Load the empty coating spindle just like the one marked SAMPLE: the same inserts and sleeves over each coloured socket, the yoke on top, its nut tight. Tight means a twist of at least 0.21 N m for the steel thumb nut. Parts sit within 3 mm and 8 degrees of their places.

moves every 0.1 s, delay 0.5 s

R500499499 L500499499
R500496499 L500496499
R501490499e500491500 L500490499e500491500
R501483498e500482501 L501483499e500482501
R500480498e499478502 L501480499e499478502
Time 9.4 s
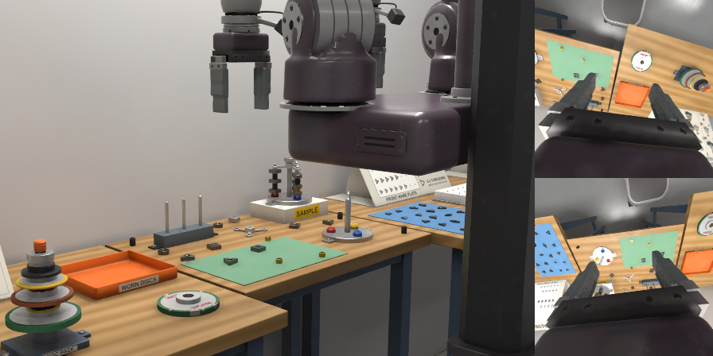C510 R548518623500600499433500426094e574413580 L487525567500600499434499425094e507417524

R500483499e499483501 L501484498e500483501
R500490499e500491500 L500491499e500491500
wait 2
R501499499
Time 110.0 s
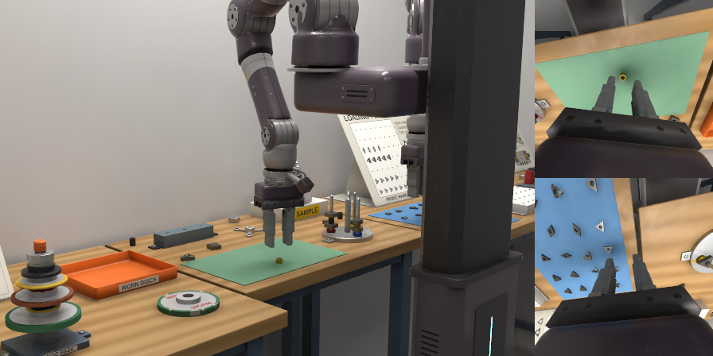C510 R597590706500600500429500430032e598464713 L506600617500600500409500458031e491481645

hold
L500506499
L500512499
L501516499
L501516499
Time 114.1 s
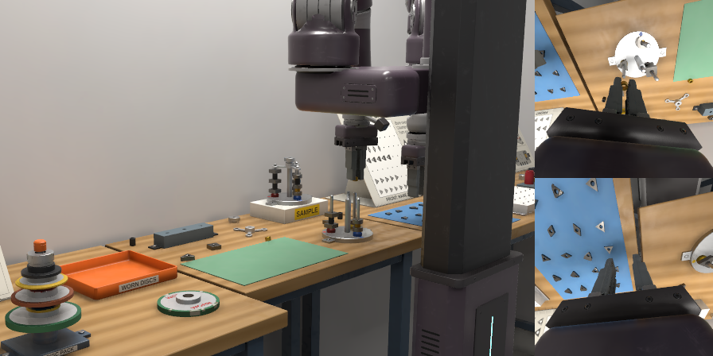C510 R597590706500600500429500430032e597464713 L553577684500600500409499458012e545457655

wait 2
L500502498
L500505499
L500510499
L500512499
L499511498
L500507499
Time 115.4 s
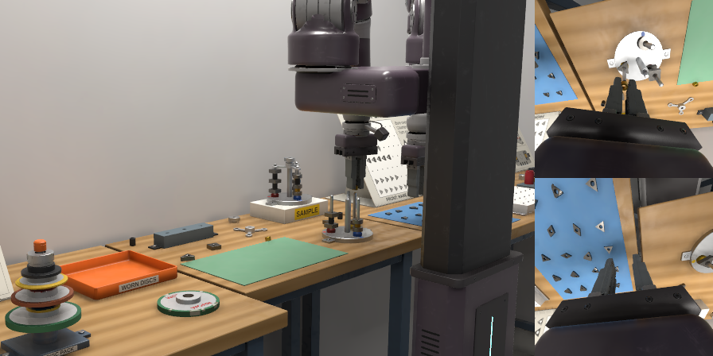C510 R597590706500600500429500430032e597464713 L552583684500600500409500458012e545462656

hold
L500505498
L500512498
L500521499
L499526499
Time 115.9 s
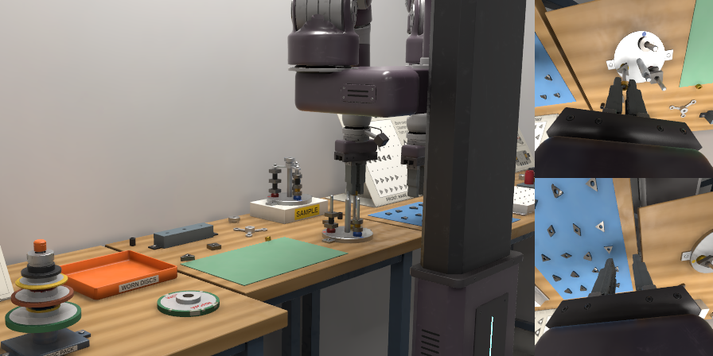C510 R597590706500600500429500430032e597464713 L553586684500600500409500458012e545464657

L499527499
L500523498
L500516498
L500508499
L500503499
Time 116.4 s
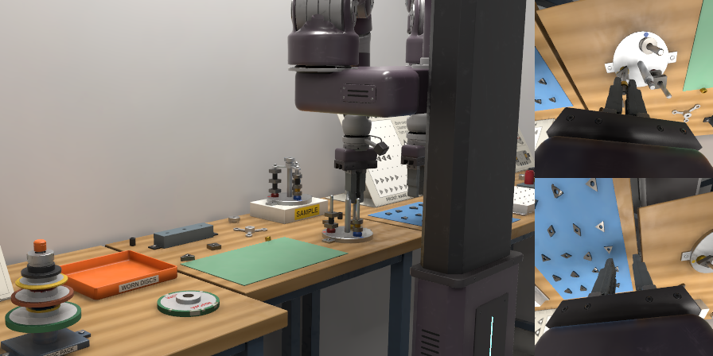C510 R597590706500600500429500430032e597464713 L552594684500600499409499458012e546472658

hold
hold
L500499499
hold
hold
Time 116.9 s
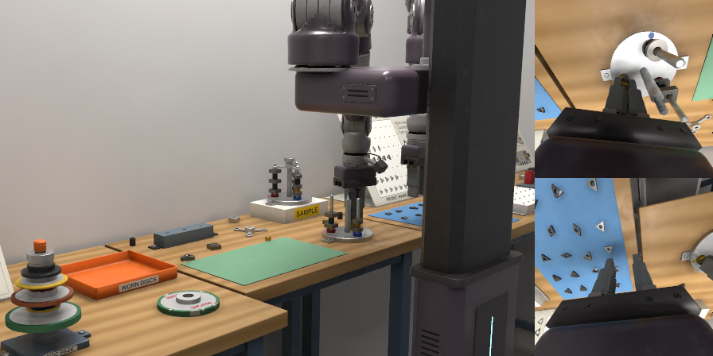C510 R597590706500600500429500430032e597464713 L552601684500600500409500458012e546479658

hold
L500499499500500500511
hold
hold
hold
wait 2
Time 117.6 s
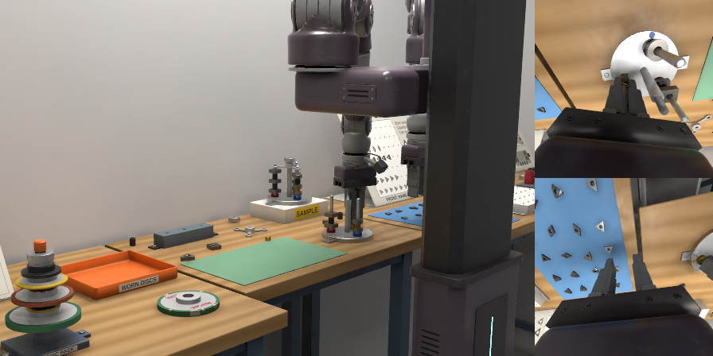C510 R597590706500600500429500430032e597464713 L552601684500600500409500458014e546479658

L500497498
L500491498
L500481499
L500468499
R498499499 L499461498
R492499501 L497462497
R483499504 L489468496500499500508
R471500509 L474476493499498500500
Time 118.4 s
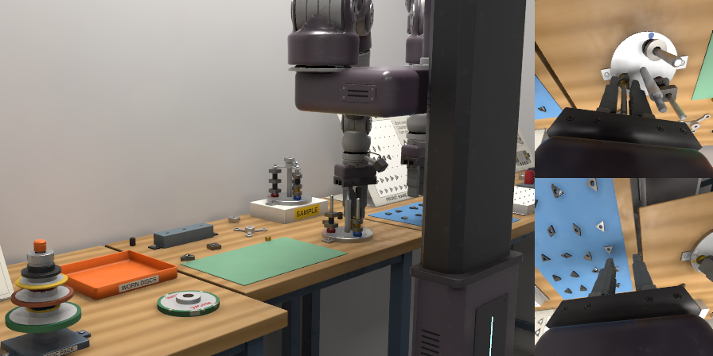C510 R597590706500600499429500430032e597464713 L553597684500600500409500458023e546475658

R460501513 L459484490499497500500
R453502515 L449492488500497500500
R450503515 L444498487500496500500
R449504516 L444502486499496501500
R451505516 L445505486499496501500
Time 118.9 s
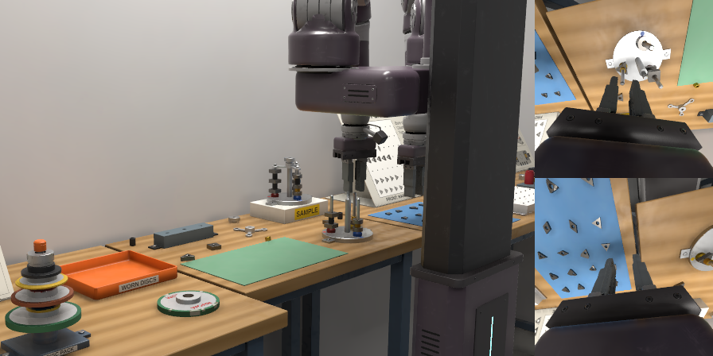C510 R592590707500600500429500430032e589464714 L550581683500600501410500457031e541458656

R454505515 L445506485500496501500
R458507514 L444507485500495501500
R465509511 L444508486500495501500
R475511508 L444509486500495501500
R487510504 L444509486500496501500
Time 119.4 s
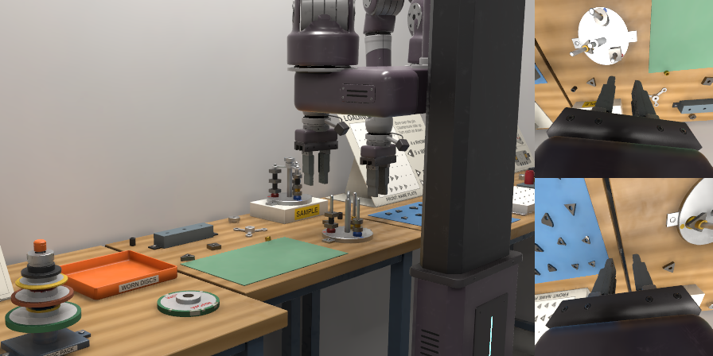C510 R567593716501600499429500430032e566466712 L523579677501600500412500452031e521455656

R497508500 L445509486500496501500
R500504499 L445510486500495501500
Re504503494 L445510485500495501500e477509493
L445510485500495501500
L444511485500496501500
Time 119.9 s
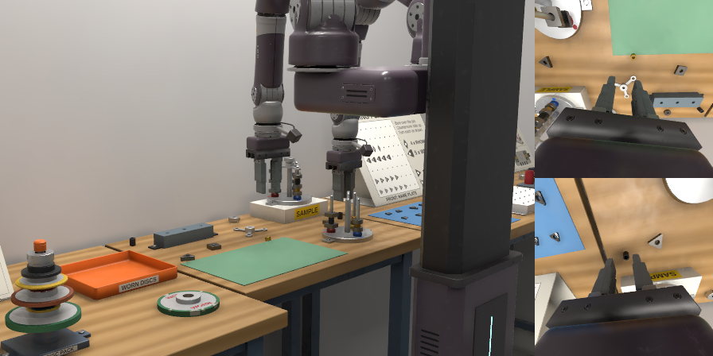C510 R549598722501600499429500430032e556473711 L494583671501600500417501444031e498459652

L444511486500496501500
L445511486500496501500
L445510487500496501500
L446509487500496501500
L447509486500496501500
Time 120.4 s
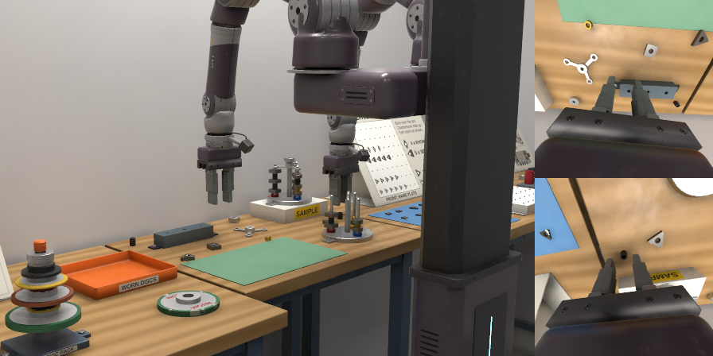C510 R549600722500600500429500430032e557474709 L465588664501600500422501438031e478466644

L452509487500496501500
L461508490
R501499499 L473508493500499501500
L486509496500499501500
L495509498
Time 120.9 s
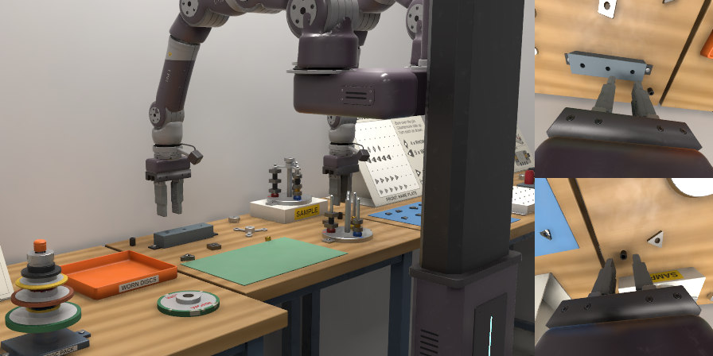C510 R549600722500600500429500430032e557474709 L437594658501600500426501432031e464479633

hold
hold
hold
hold
hold
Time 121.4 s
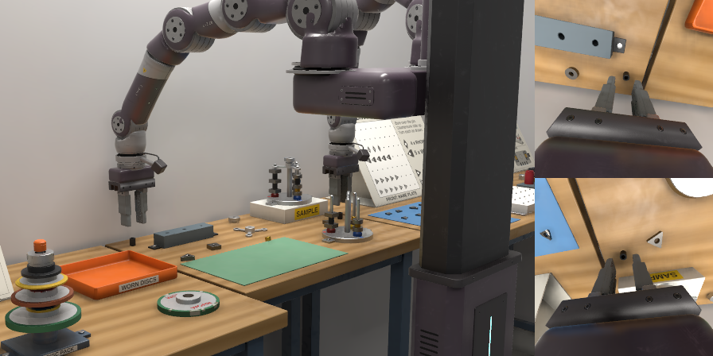C510 R549599722500600500429500430032e557474709 L422599654501600500429500430031e460490629

hold
R501499500
L502499499
hold
hold
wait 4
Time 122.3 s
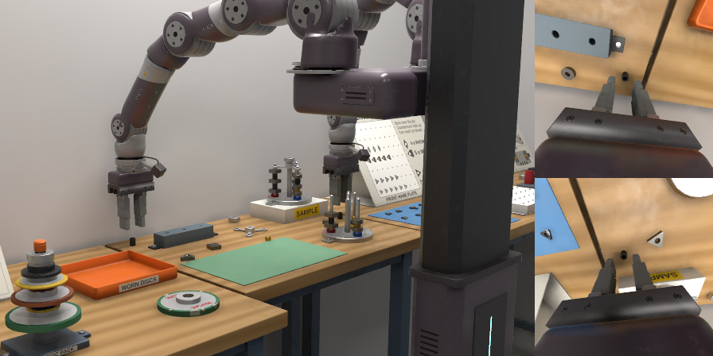C510 R549599722500600500429500430032e557474709 L422600654500600500429500430031e460490629

R501507499
R501514499
R501518499
R501518499
R501515499
R501509499
R501504499
hold
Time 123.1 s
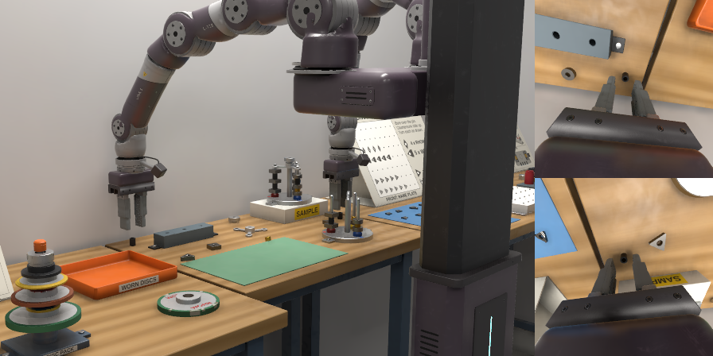C510 R549605722500600500429500430032e557479710 L422600654500600500429500430031e460490629

hold
R500499500500500501468
hold
hold
R501499499
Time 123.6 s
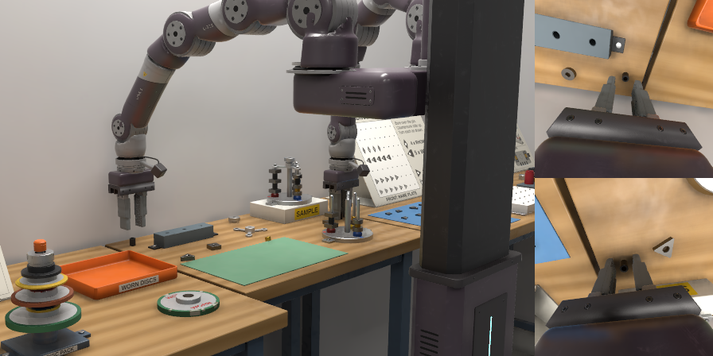C510 R549610722500600500429500430032e556484710 L422600654500600500429500430031e460490629

R501498499
R501492499
R501483497
R502470489
R502460479
R503458468500500499500
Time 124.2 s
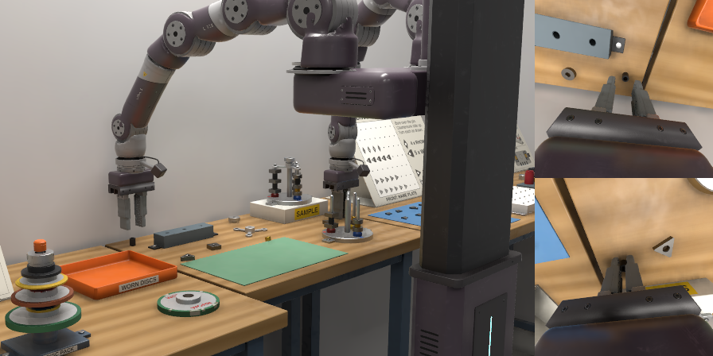C510 R549609722500600499429499430013e557484710 L422600654500600500429500430031e460490629

R504460459e490458483 Le499502500
R505464453499500500500
R504468451
R505471448
R506473446
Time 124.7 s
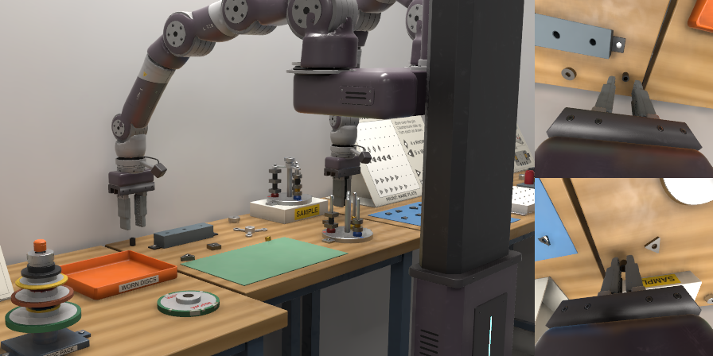C510 R549596717499600501429500430013e556467705 L422600654501600499429500430031e460490629

R506479445
R505485446
R505494452
R505503461
R504510476
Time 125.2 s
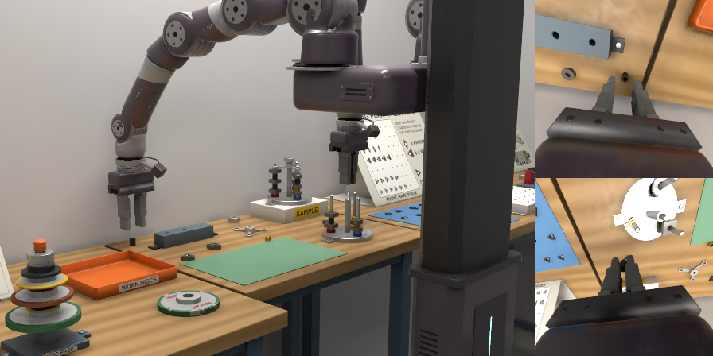C510 R551578692500600501429501430013e551450689 L422600654501600500429500430031e460490629

R502511490
R501507497
Re489505506
Re490503506
hold
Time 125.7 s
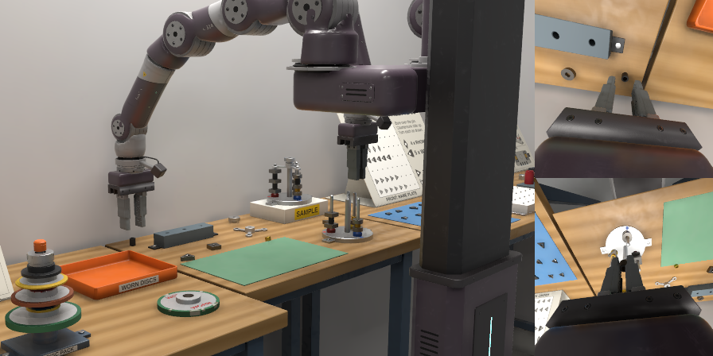C510 R553574668500600501429501430013e543449672 L422600654501600500429500430031e460490629

hold
hold
hold
hold
R501503500 L501506499
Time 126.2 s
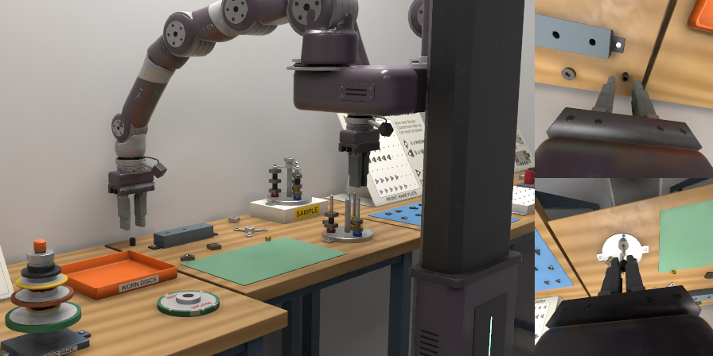C510 R553577667500600500429500430013e541452672 L422600654500600500429500430031e460490629

R502506499 L500514498
R502510498 L500519498
R502513498 L500518498
R502511499 L501515499
R501507500 L501509500
R501507500 L501504500
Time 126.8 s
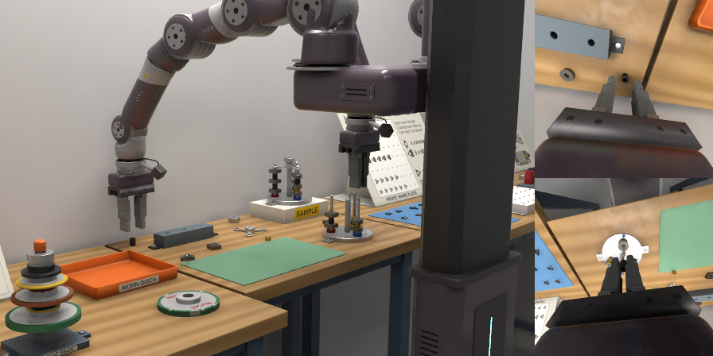C510 R554578667500600500429500430013e540453673 L422603654501600499429500430031e460494628

R502507499
R501505499
R501501500
hold
hold
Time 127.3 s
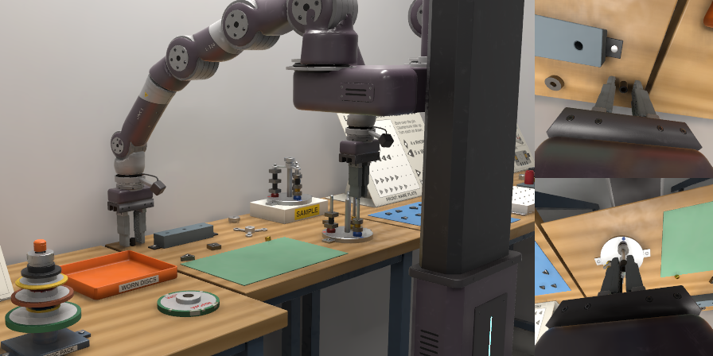C510 R554584666500600500429500430013e538459673 L421610653501600500429500430031e461502627

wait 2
R501503500 L501499500500500501469
R501508500
R501515500
R501518500
R501518500
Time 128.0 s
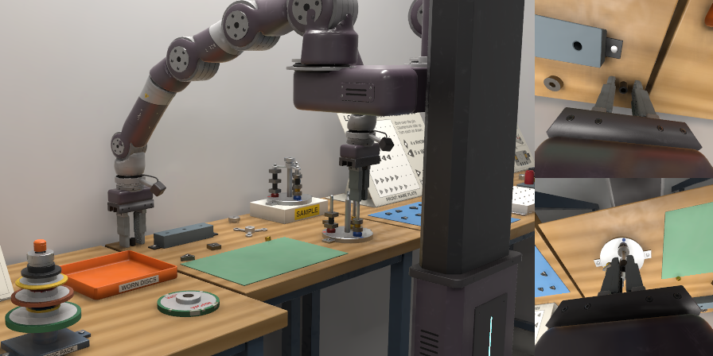C510 R554585666500600500429500430013e538461673 L421610653500600500429500430031e461502627

R501516500
R501511499
R501506499
hold
R501500500
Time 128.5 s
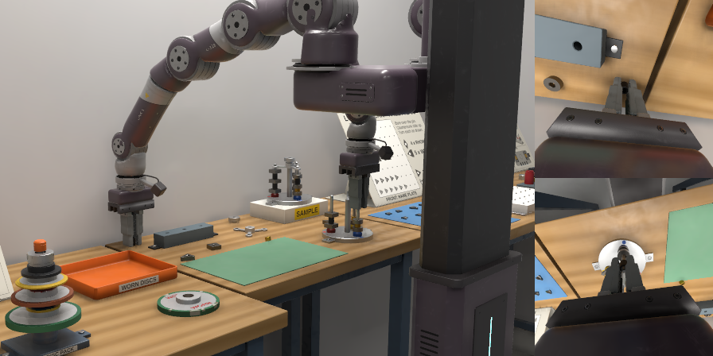C510 R554592667500600500429500430013e537469674 L421610653500600500429499430013e461502627

hold
hold
R501500500500500500510
hold
hold
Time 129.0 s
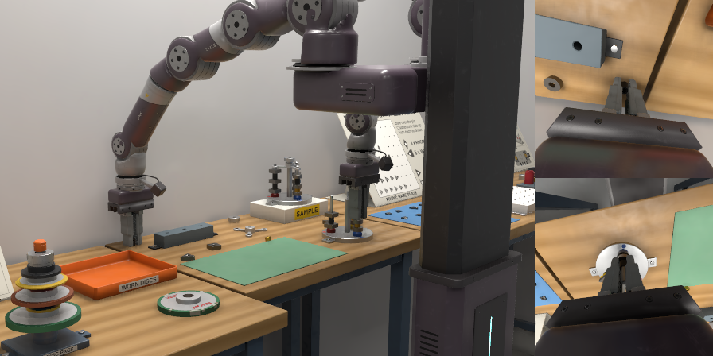C510 R554596666500600500429500430013e536472674 L421610653500600500429500430013e461502627

hold
L502495499
L502488499
R501496500 L508478501
R501489500 L519468503
R501478500 L532464505
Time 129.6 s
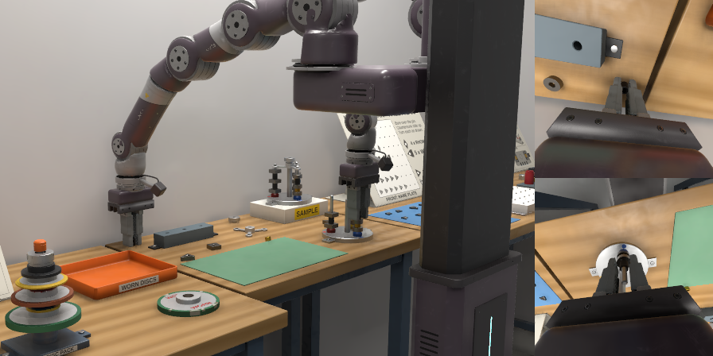C510 R554596667500600500429500430023e536472674 L421610653500600500429499430013e461502627

R502466499 L544468508
R502462504500503500500 L552475509
R502466513500509500500 L555481510
R502476525499514500522 L556486510
R503486536500517500500 L557489511
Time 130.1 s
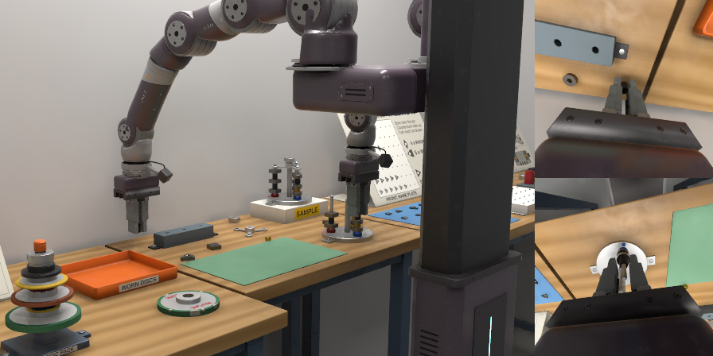C510 R554592667500600500429500430023e537467674 L428599655499600500429499430013e461484631

R504494542500519499500 L557491511
R504500542500520499500 L558491510
R504503539500520499500 L558492510
R503505538501520500500 L558492510
R502507537501520500500 L557493510
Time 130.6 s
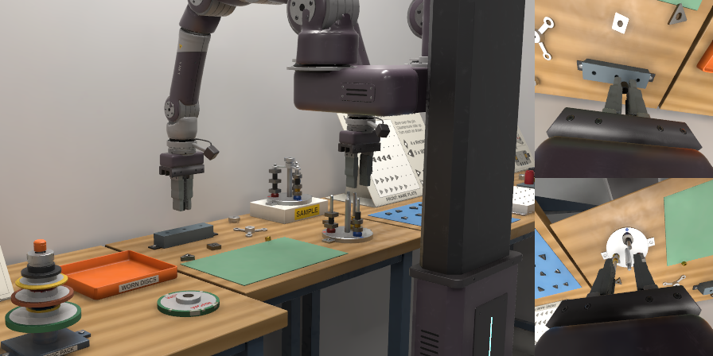C510 R554577676499600500418499443045e546451683 L456589660499600500429499430013e474467641

R502509537501520500500 L557493510
R502510537501519499500 L557492510
R502510537501519499500e508512523 L558492509500500498500e525495506
R502511538501520500500 L558491510e544492508
R502513538501520500500 L557490510
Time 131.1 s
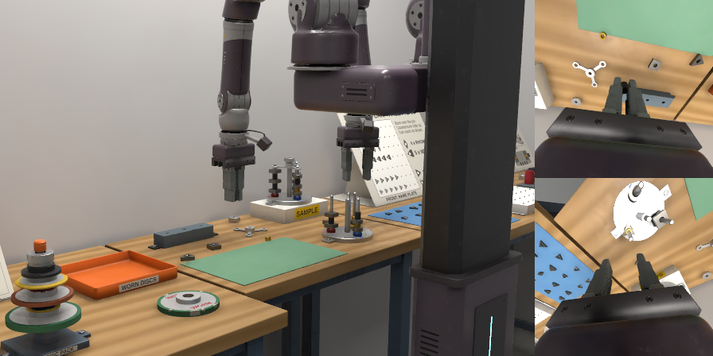C510 R556579697499600499403499476045e556452698 L485585665499600500429499430013e493460650

R502513537500518500500 L556489511
R502513536500516501500 L554488509
R502511529501513500500 L547489507
R502508518501509500500 L538490505
R501504509501505500500 L526495504
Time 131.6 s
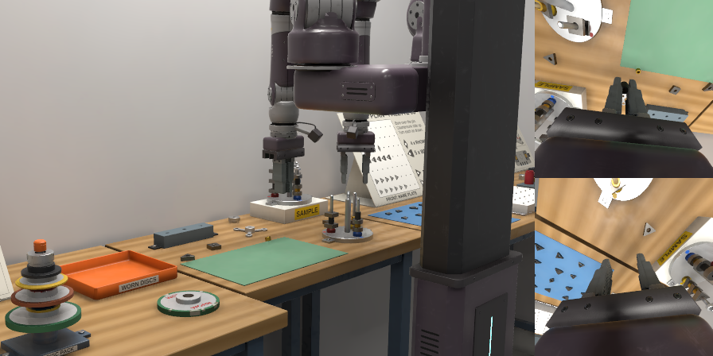C510 R557585717500600500401500511045e561459709 L514581671500600500429500429013e517455655

Re489497530 L514501502
Re488495529 L506504500
Re488495528
Re488495528
Re488495528
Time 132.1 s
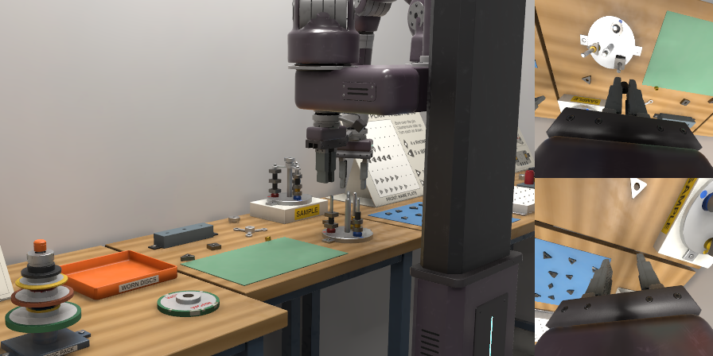C510 R558590731499600499405500531045e565465715 L536576675500600500429500429013e534452654

Re488495528
Re488495528
Re488495528
Re488495528 L499500498
Re488495528
Re488495528
Re488495528
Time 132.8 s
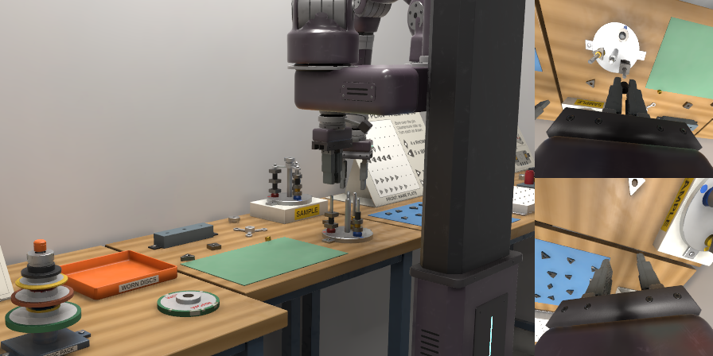C510 R558591731500600500405500531045e565465715 L537577676500600500429500430013e535453655

Re488495528
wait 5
L500502498
L501505498
L501510498
L501512499
L500511499
L500507498
L500506498
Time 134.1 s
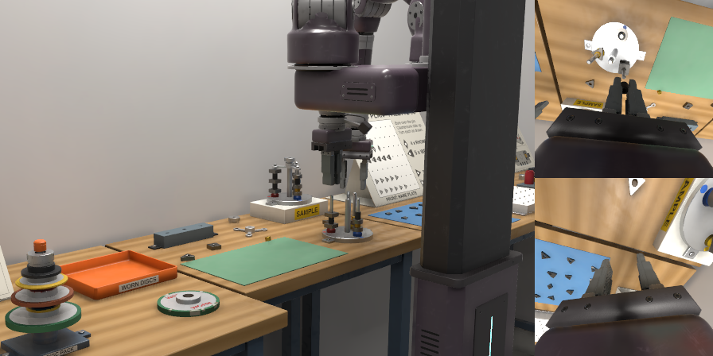C510 R558591731500600500405500531045e565465715 L537579675500600500429500429013e535454655

L500507498
L500505499
L500501499
hold
hold
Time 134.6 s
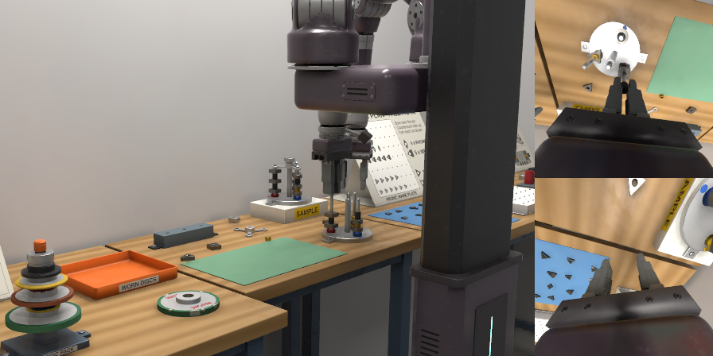C510 R558591731500600500405500531045e565465715 L538584675500600500429500430013e535459657

L500505499
L501511499
L501517499
L500519498
L500515499
L500508499
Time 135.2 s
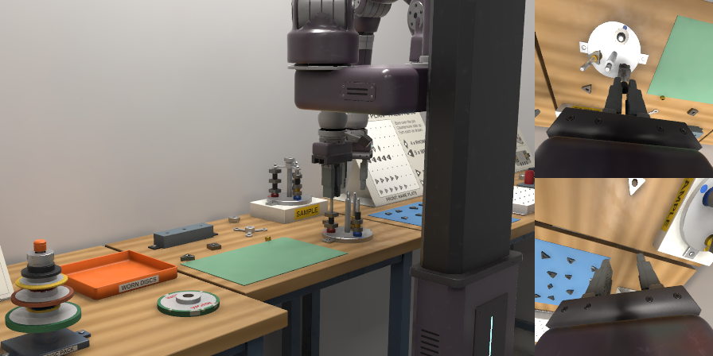C510 R558591731500600500405500531045e565465715 L538586675500600500429500430013e535461657

L500503498
hold
hold
hold
L500499499500500500510
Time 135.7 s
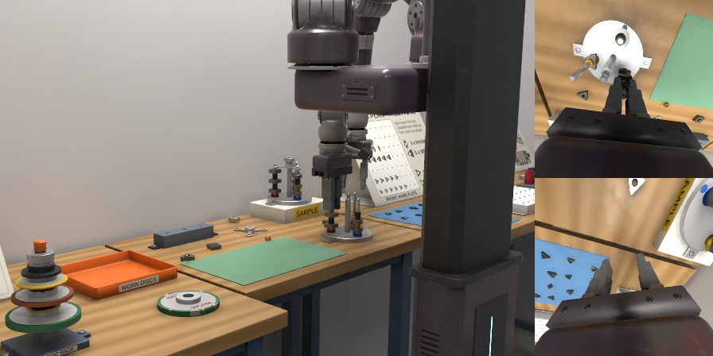C510 R558591731500600500405500531045e565465715 L538594675500600500429500430013e536469658

hold
hold
L500498499
L500493499
L500486499
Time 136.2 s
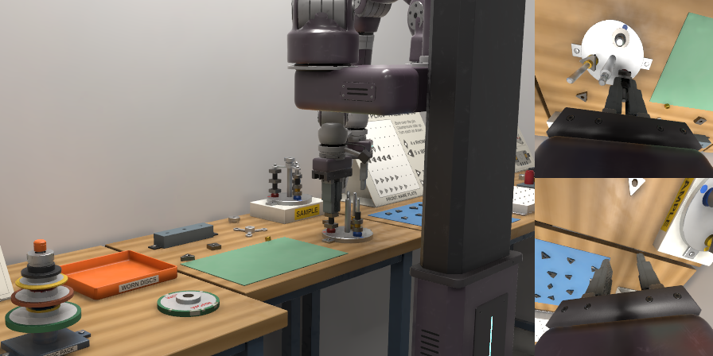C510 R558591731500600500405500531045e565465715 L538595675500600500429500430023e536469658

L500477498
L499471498
L492473498
L482480498500500500520
L467488499
R498499498 L455494500
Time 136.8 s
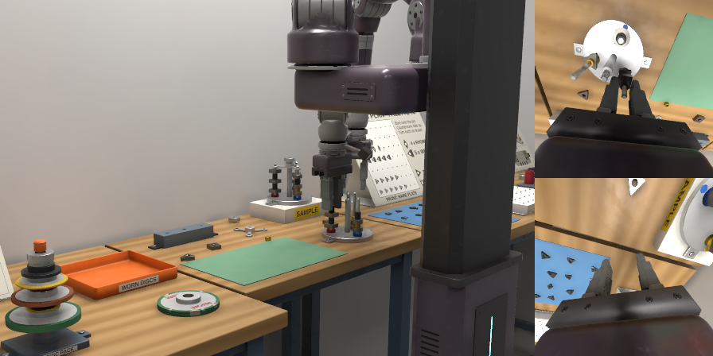C510 R558591731500600500405500531045e565465715 L538591675500600500429500430023e536464658

R495499494 L448500499
R491500488 L446504499
R483502477 L445506498
R475505467 L446507498
R470507462 L446509498
